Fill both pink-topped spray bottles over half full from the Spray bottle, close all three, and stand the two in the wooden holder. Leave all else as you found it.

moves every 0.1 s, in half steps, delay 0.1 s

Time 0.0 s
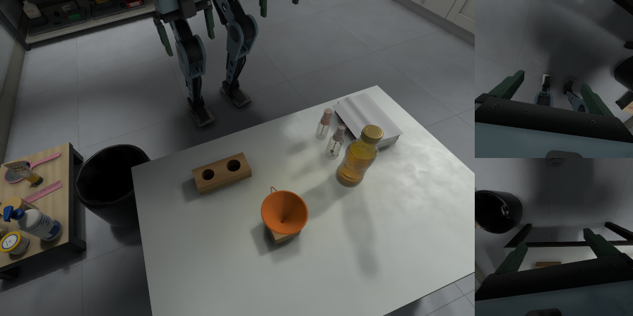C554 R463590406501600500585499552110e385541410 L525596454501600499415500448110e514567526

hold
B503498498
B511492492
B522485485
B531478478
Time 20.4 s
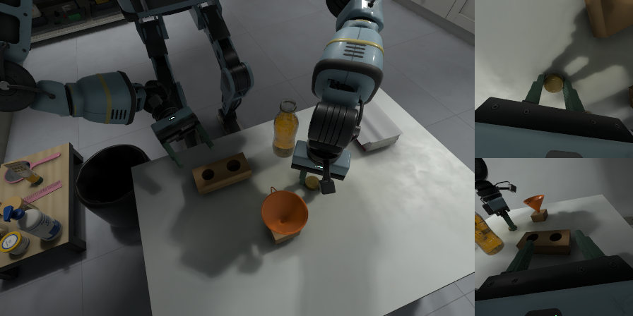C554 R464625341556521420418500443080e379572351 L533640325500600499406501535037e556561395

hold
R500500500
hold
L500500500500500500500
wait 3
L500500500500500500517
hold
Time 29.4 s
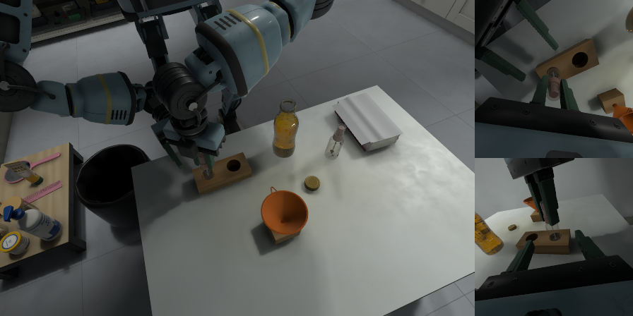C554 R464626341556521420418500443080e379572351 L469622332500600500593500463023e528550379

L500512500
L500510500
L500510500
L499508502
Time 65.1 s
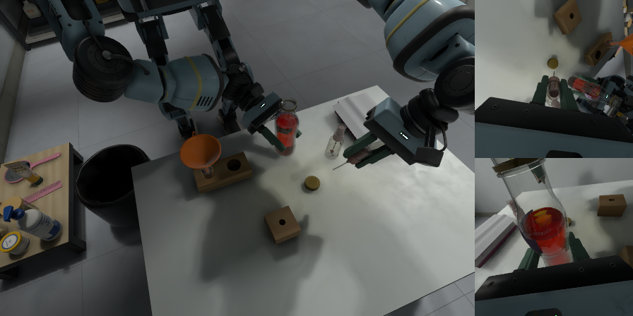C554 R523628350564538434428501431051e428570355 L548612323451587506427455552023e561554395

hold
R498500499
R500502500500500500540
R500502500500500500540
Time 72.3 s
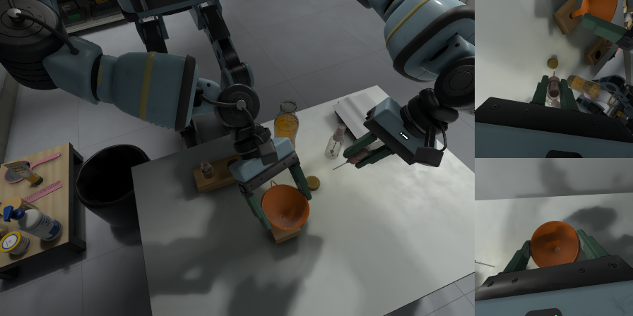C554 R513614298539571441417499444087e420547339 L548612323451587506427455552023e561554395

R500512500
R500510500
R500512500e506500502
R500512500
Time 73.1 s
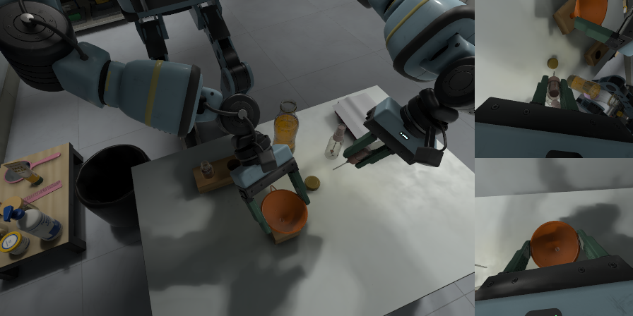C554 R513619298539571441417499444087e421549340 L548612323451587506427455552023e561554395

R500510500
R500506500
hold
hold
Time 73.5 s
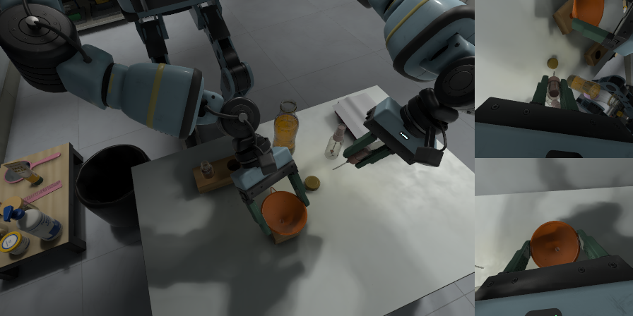C554 R513620298539571441417499444087e422549340 L548612324451587506427455552023e561554395

R500502500500500500517
hold
hold
hold
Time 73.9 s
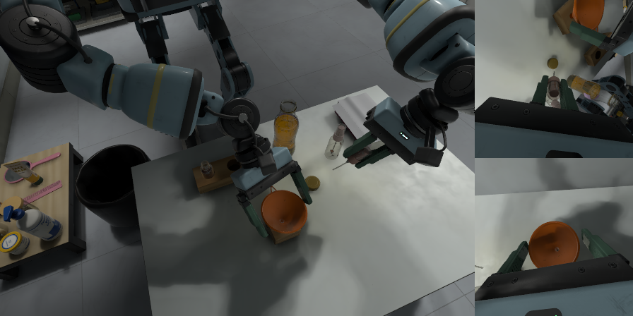C554 R513620298539571441417499444104e422550340 L548612323451587506427455552023e561554395

R495492506
R489478517
R481466528 L490498500498498499500
R475458536497500498500 L472496501499494494500
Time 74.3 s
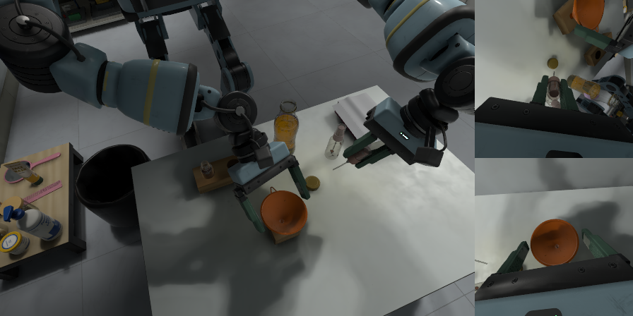C554 R511616301540570441417499444104e418548338 L547611323451587505427456552023e562555396

R461468545491500496500 L448494506500490490500
R444486558484500491500 L423488509500486487500e515522526
R430506565480500487500 L408486513501484483500e508518519
R425520566476500485500 L400482512501482483500e495514506
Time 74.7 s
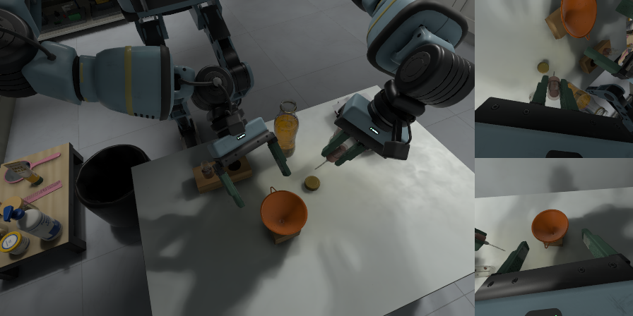C554 R499612313544561434417499444104e404550337 L532609325460592501418464544023e564559401

R425530566478500483500 L400480509501480483500
R426534564478500483500 L400480512502480481500
R426536564476500485500e445552529 L400480512503482482500
R426534564476500485500 L400480512503482482500
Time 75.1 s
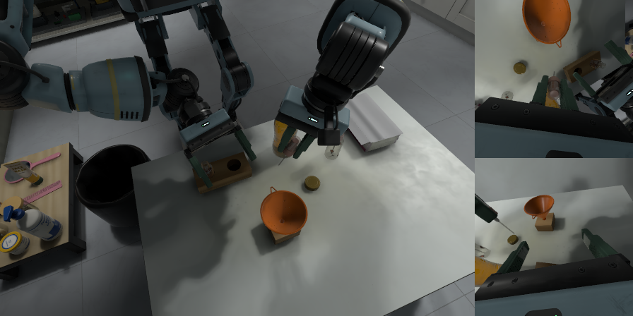C554 R485618325550546426417500444104e393558341 L513605327471596497409474533023e561561400

R426534564478500486500 L400480512503480482500
R427532563478500486500 L400478512503480482500
R436526554480500487500e467536533 L402482513505482481500
R451518541484500491500 L402486513505482481500
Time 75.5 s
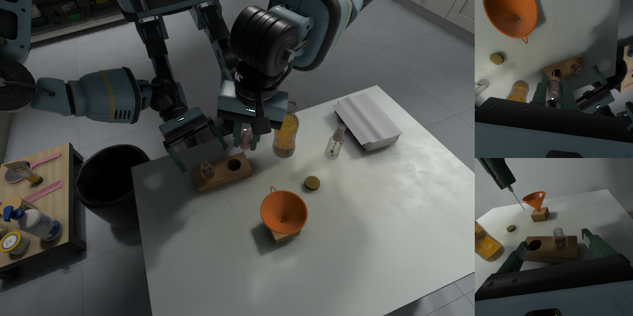C554 R467625340554526420417500444104e381571350 L488601330487599497402487517023e545561390

R473508525491500496500 L406494511505482484500
R489504512 L416508511505482484500e418488473
L437522510504486488500
R500502500500500500500 L466526505502492494500
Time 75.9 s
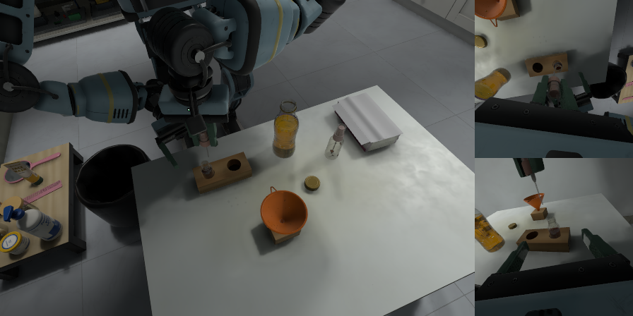C554 R463626343555521419417500444104e379573352 L470602332499600499400499504023e528559384

L489522502
R501500498 L497510500500500500500
hold
hold
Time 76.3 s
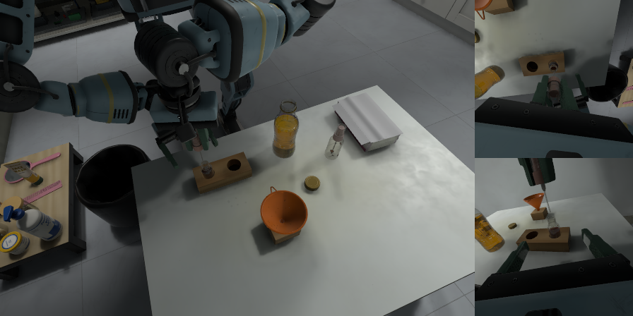C554 R463626343555521419417500444104e379573352 L469605332500600500400500503023e526560384

hold
R500500500500500500460 L502506501
R501500498500500500460 L503510502501500498500
R509504484500500500460 L503514502
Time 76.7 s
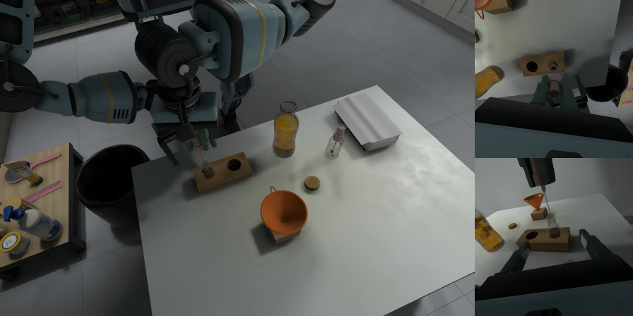C554 R463627343555521419417500444081e379573352 L469606333500600500400500503023e526560384

R519506469 L500514500
R528510453 L500514500
R534512445e527492488 L500512500
R531512453e527492488
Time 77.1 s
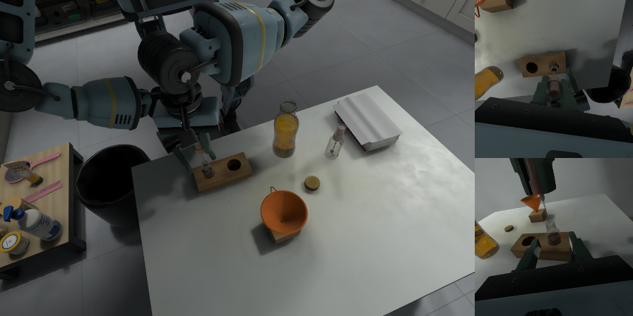C554 R469629334555521419417500444056e383572350 L469609333500600500400500503023e525561385

R523508467 L500504500
R509504484
R504500495
hold
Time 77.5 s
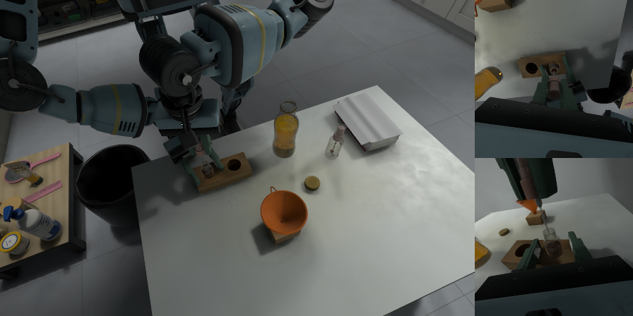C554 R472630330555521419417500444056e386571349 L469609333500600500400500503023e525561385

hold
R500500500500500500467 L500506500
L498512499499498502500
hold
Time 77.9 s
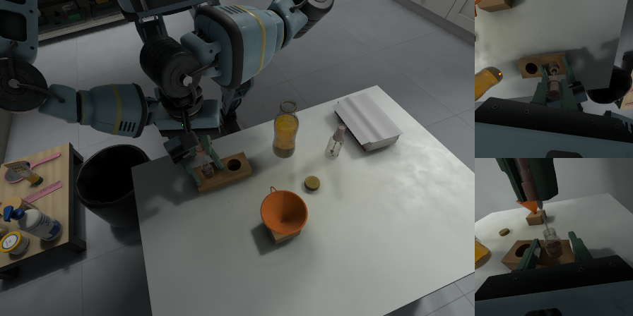C554 R472630329555521419417500444041e386571349 L469611333500600500400500503023e525562385

L500502500
hold
hold
R499500502500500500492
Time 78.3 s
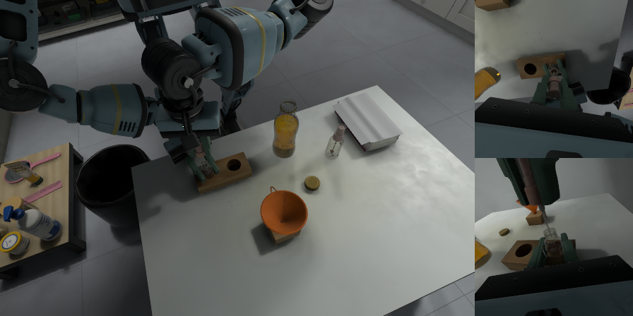C554 R472630329555521419417500444028e386571349 L469611333500600500400500502023e525562385

hold
R500500500
hold
hold
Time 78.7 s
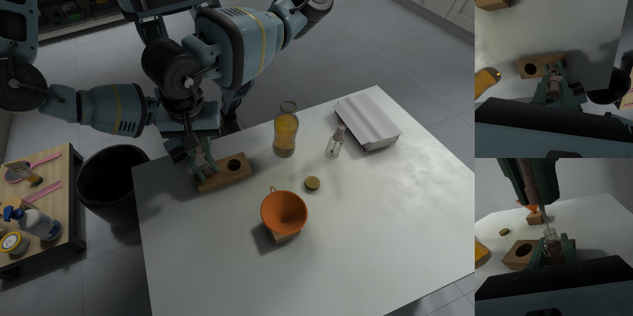C554 R472630330555521419417500444028e386571349 L469611333500600500400500502023e525562385

L499510502500502500500
L499520502
L499530502
L500536500
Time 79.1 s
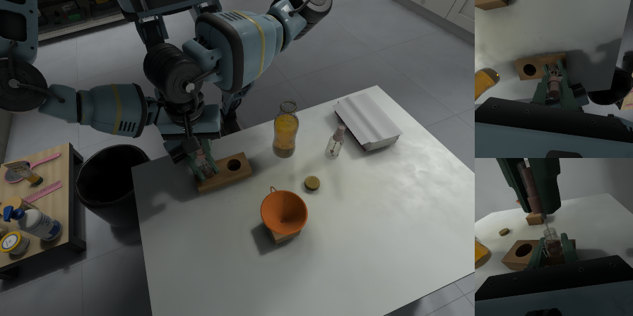C554 R472630330555521419417500444028e386571349 L469615333500600500400500503023e525564386

L500536500
L500532500
L500526500
L500522500
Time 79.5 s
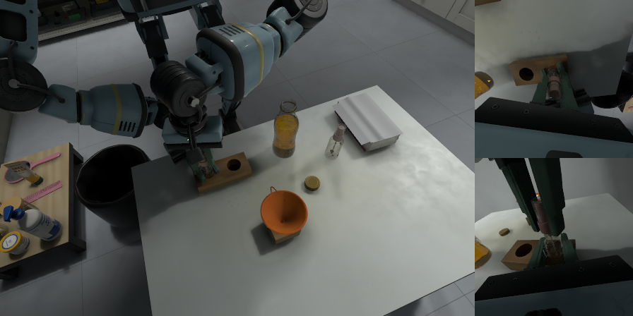C554 R472630330555521419417500444028e386571349 L469622333500600500400500503023e524566387

L500516500
L500510500500508500500
L502504501500544500500e506488492
L502504501500582500500
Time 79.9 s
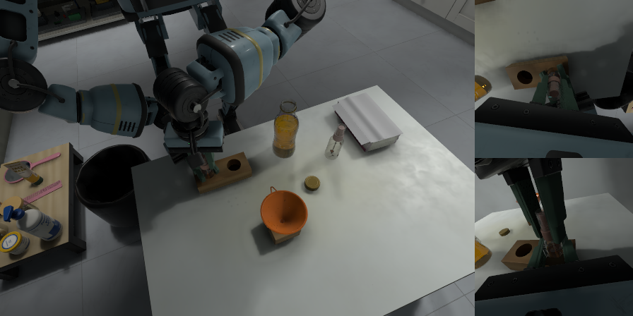C554 R472630330555521419417500444028e386571349 L469624333500600499401500517023e524566387

L502504501501600498500
L503504500501602498500
L503504500502604501500
L503504500502604501500e507478488
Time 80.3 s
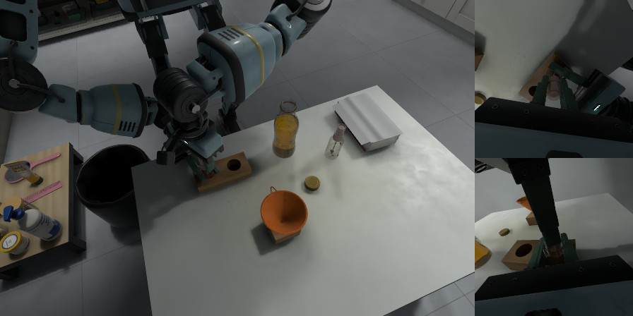C554 R472630330555521419417500444028e386571349 L469624333500600500440500580023e525562385

L504504498500604500500
L504504498500604500500
L504504498500604500500
L502504497500602500500
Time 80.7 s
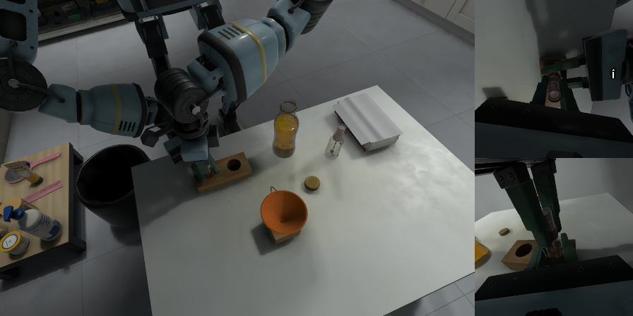C554 R472630330555522419417500444028e386571349 L469624332500600500514500599023e527558383

L502504497500602500500e500480490
L502504497500604500500
L502504497500604500500
L501504496500604500500
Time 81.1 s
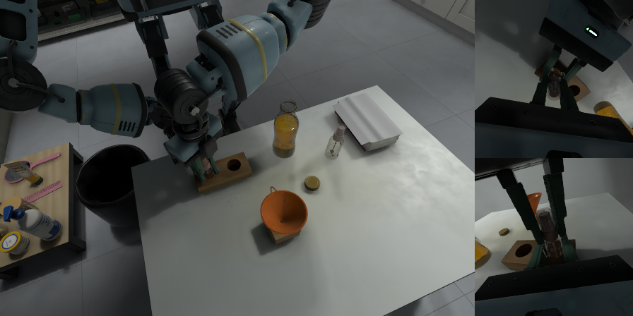C554 R472630329555522419417500444028e386571349 L469624332500600500579500562023e527554381

R499500502498498499500 L500504497500604500500
L500504497500604500500e499484492
L500504497502604501500
L500504497502596501500
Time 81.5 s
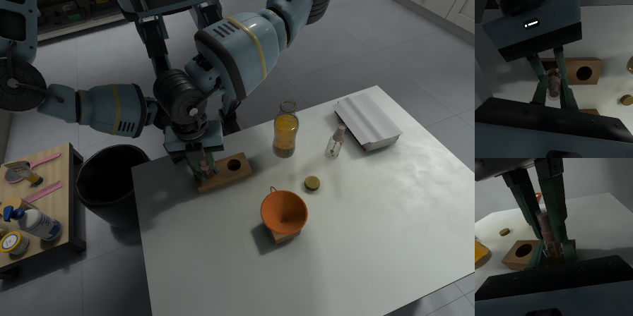C554 R472630329555522420418500443028e386571349 L469624332500600500600500498023e526552380

L500504497500560500500
L501504498500522500500
L501504498
hold
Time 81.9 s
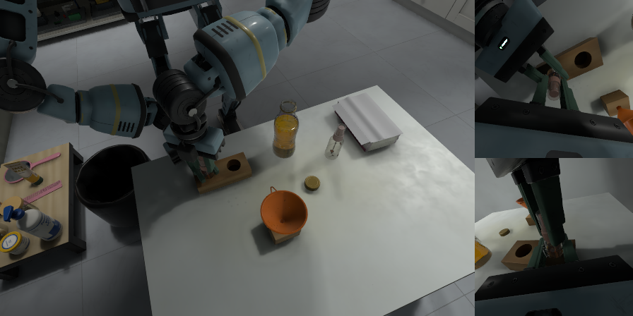C554 R472630329555521419417500444028e386571349 L469624332500600500593499462023e526551380

L500500500
hold
hold
hold
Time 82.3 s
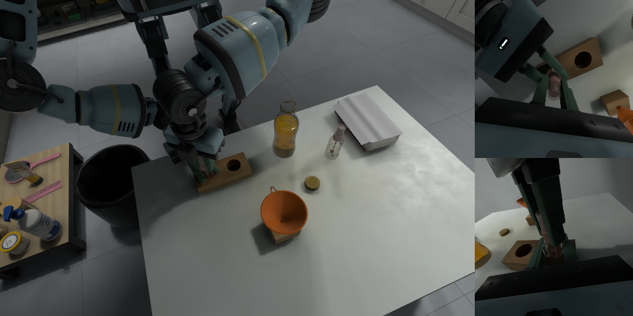C554 R472630329555521420418500443028e386571349 L469624332501600499593499463023e526551380

L500500500500500500500
hold
hold
hold
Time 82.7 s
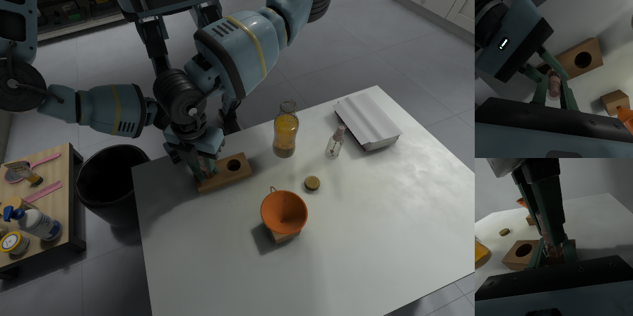C554 R472630329555521419418500443028e386571349 L469624332500600499593499463023e527551380

L500500500500500500511
hold
hold
hold
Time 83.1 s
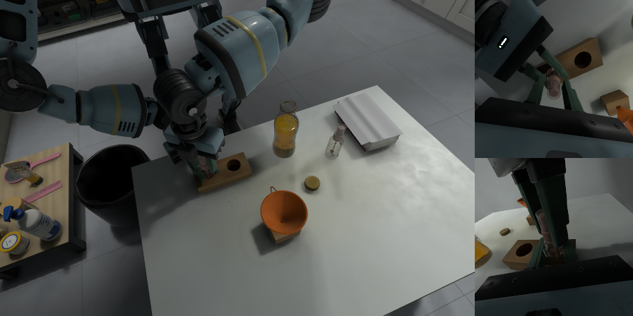C554 R472630330556521420418500443028e386571349 L469624332500600499593499463034e527551380

hold
L500500500502470501500
L501500498500426500500
L504502498501396498500
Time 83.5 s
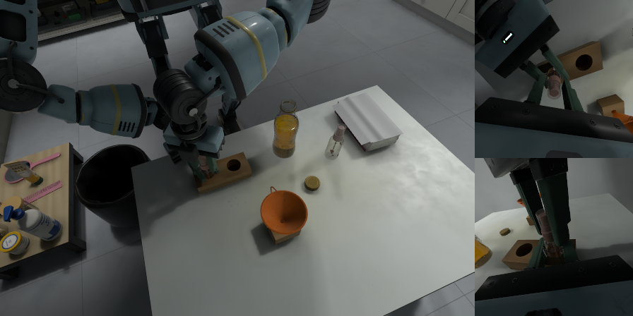C554 R472630330556521420418500443028e386571349 L469624332500600500599500488034e527552380

L503500500500388500500
L502500501498388499500e502510504
L502500501500388497500
L500500500498388499500
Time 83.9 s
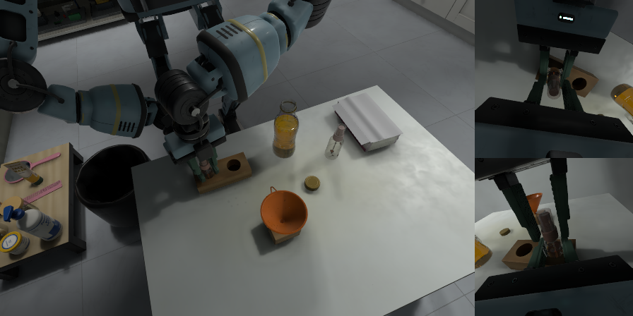C554 R472630330556521420418500443028e386571349 L469624332500600500575500566034e527555381

L502500501500388500500
L502500501500388500500
L500502503501388498500e497514508
L499500502500388497500
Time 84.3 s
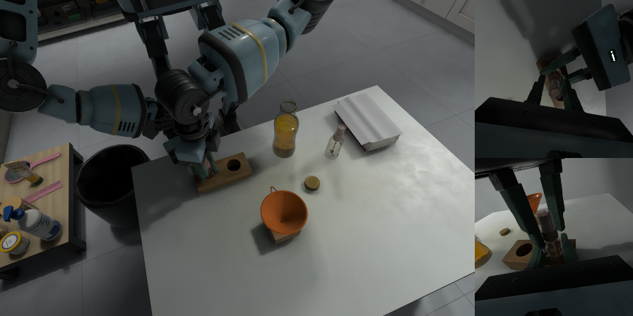C554 R472630330556521419418500443028e386571349 L469624332500600500501500600034e526559383

L499500502498388499500
L498500503498388499500
L499500502500386500500
L497500500500388500500e493516510
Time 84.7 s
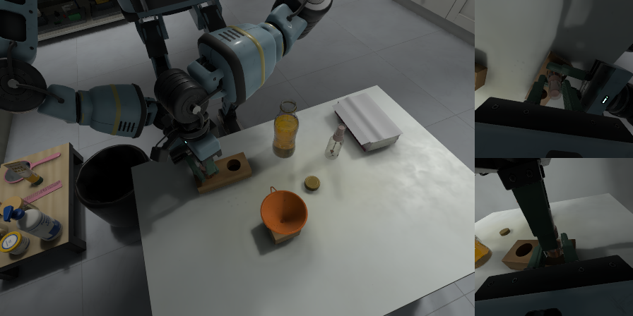C554 R472630330556521419418500443028e386571349 L469624333500600500425500566034e525564386

L499500502501388498500
L497500500498416499500
L500502500498462499500
L500500500500492500500
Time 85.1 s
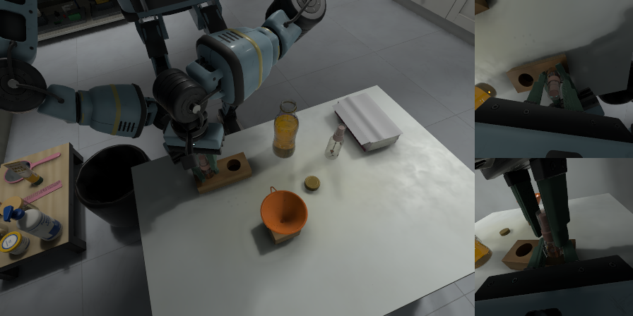C554 R472630330556521419418500443028e386571349 L469624333500600500401500514034e523567388

L500500500
L500500500500502500482
hold
L500500500500500500500
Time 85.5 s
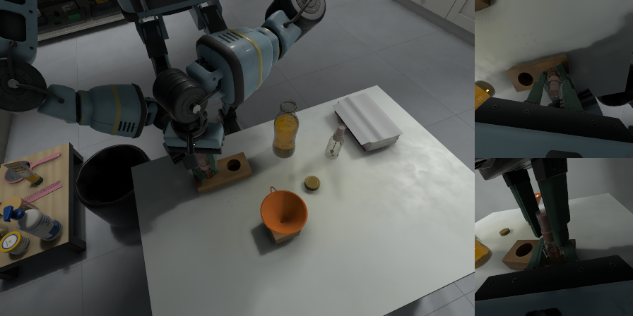C554 R472630330556521419418500443028e386571349 L469624333500600500401500514024e523567388

hold
hold
L500500500500526500500
L503500500500566500490
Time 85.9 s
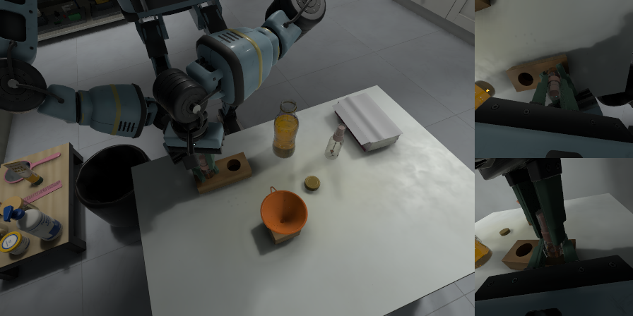C554 R472630330556521420418500443028e386571349 L469624333500600500402500521023e523566387

L503500500502592501500
L503502500502600501500e511478486
L501500498500600500500
L501500498500600500500
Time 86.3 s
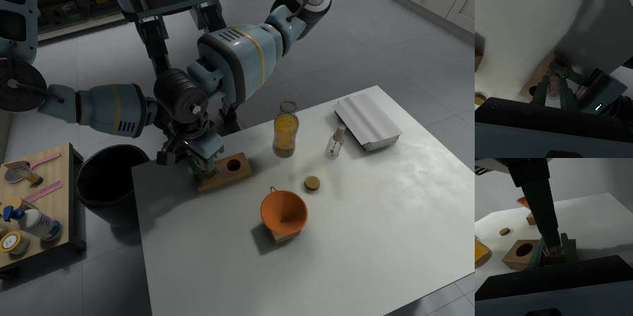C554 R472630330555521420418500443028e386571349 L469624333501600500441501580023e525562385

L501500498502600501500
L501500498502600501500
L501502498502600501500e503478490
L500502497502602501500
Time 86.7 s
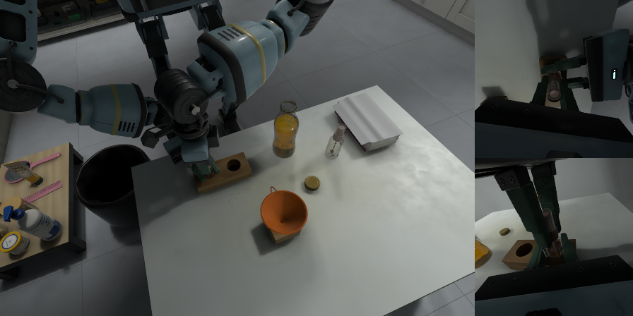C554 R472630330555522420418500443028e386571349 L469624332500600500512500599023e526558383

L500502497502602501500
L500502497502600501500
L501502498502584501500
L500502500502562501500
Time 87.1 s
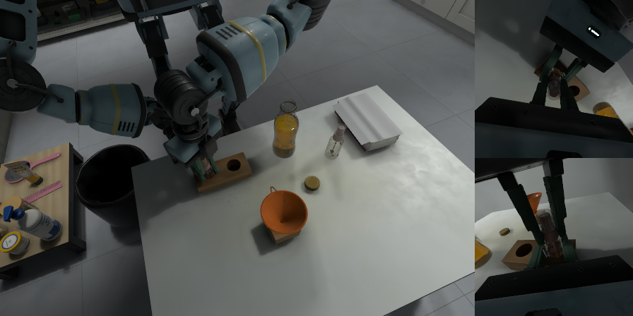C554 R472630329555522420418500443028e386571349 L469624332500600500574500567023e526555382

L500500500502550501500
L500500500502546501500e499488494
L498500499502546501500
L498500499501546498500
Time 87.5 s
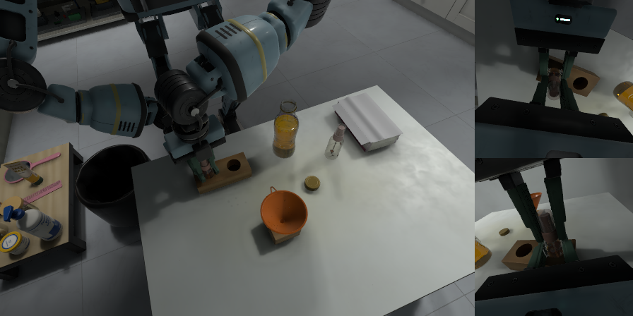C554 R472630329555522419417500444028e386571349 L469624332500600499591500541023e527554381

L500500500501538498500
R500500500500500500500 L500500500500486500500
hold
hold
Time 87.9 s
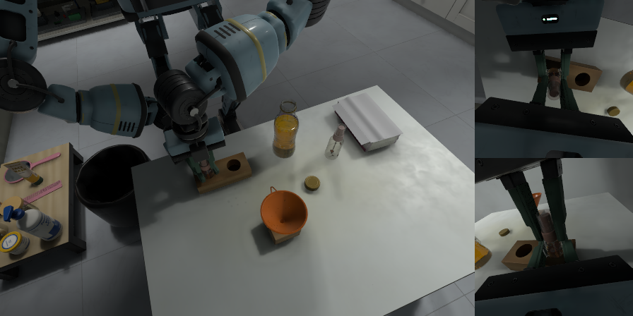C554 R472630329555522420417501444028e386571349 L469624332500600499594500533023e527554381

hold
hold
R500500500500502500528 L500500500500496500523
hold
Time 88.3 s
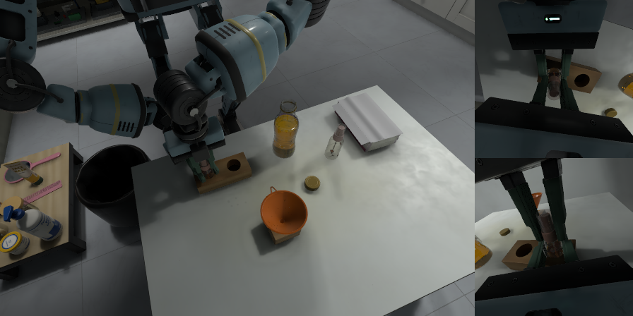C554 R472630329556522420418501443034e385571349 L469624332501600499594500534024e526554381

hold
hold
hold
hold
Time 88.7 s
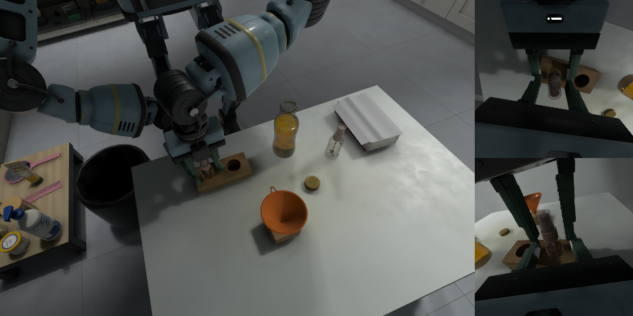C554 R472630329555522419417501444056e386571349 L469624332500600499593500536046e526554381

R496498505 L500492500
R488496516 L500474500
R480492530 L501456498
R473490539 L504444498
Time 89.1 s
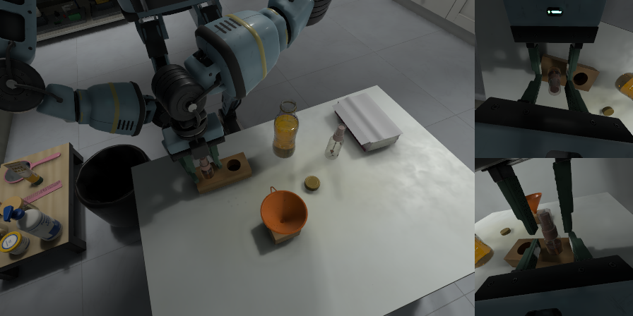C554 R470629333555522419417501444056e383571350 L469619332500600499593500536046e528552380

R479488547 L522442497
R494488554499500502500e503512510 L556450492e554468498
R522492550e528520509 L584464491502500501500
R552498537e552526514 L599480495
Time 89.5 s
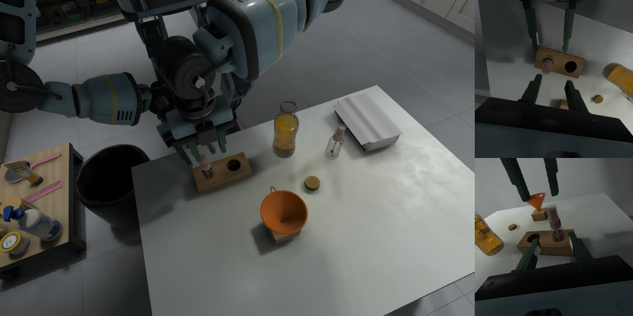C554 R469626344555522419417500444056e384574352 L480608331500600499593500536046e539545380

R563500526498502499500e559526515 L603490503502502501500
R552500517 L606496510
R533502513 L605500517
L604502521
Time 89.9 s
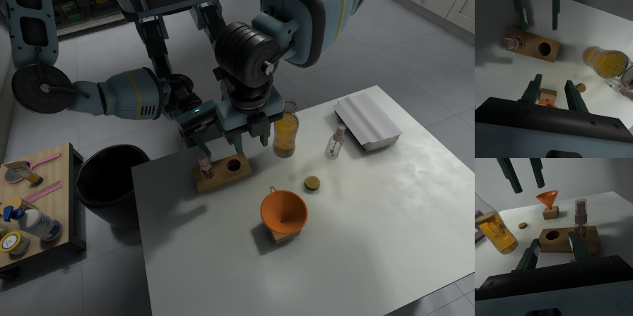C554 R480627348554521419417500445056e394578355 L503607333500600500594501535046e557544388

R502500501 L602502527500502500500
R500500500 L601502532
L599502535e569488555
L597502538e564484558
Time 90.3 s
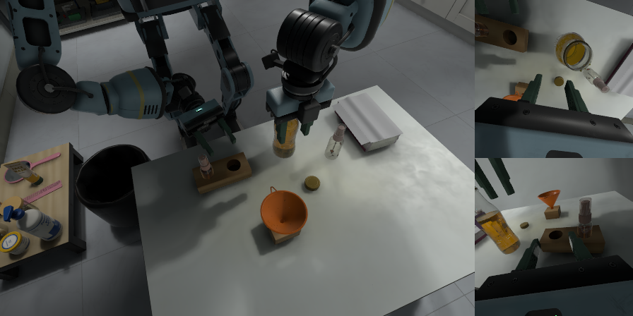C554 R480627348554521419417500445056e394579355 L525607340499600499594501534046e573543400

L597502538
L597500538503502500500
L585500534
L563498523
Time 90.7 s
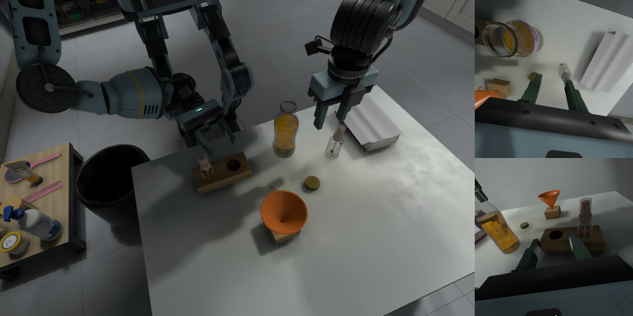C554 R480627348554521419417500445056e394578355 L545607348500600500594500533046e584540413

L539498512
L518498503
hold
hold
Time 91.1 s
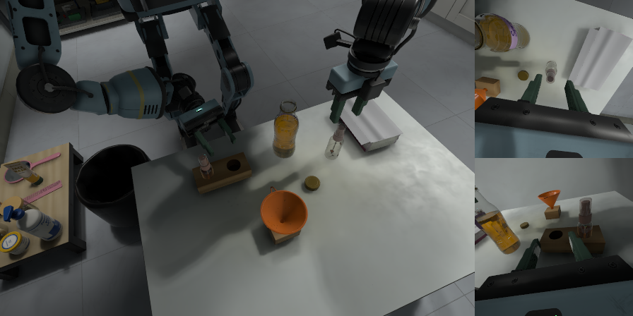C554 R480627348554521419417500445056e394578355 L550607350500600501594500533046e586540417

L498516493
L496536489498502499500
L496554489
L497562490500502500500e486522489
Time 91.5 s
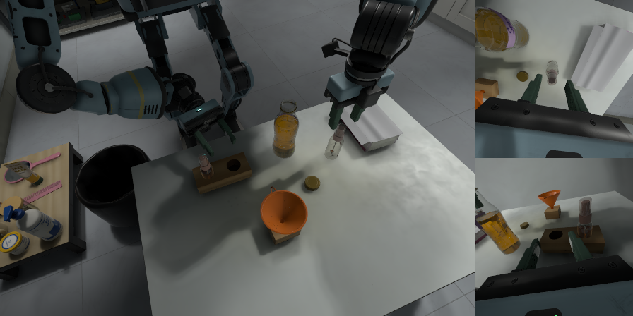C554 R480627348554521419417500445056e394578355 L550612348500600500595500532046e585542415

L498554496500502500500e489518492
L498540499
L500520500
L500506500
